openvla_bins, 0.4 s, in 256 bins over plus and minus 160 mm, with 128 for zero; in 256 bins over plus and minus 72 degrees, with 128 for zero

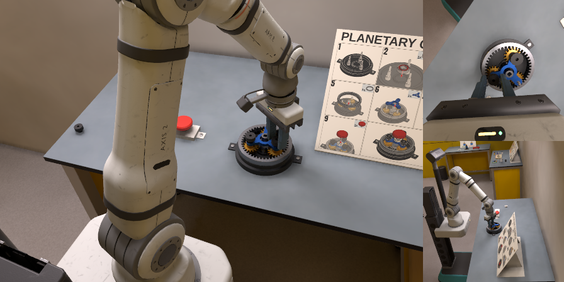R 157 -4 891, 8 71 70, -51 -57 64, 31. Camera 710, -7 -71 -70

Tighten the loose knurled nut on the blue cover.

129 128 128 132 159 159 30
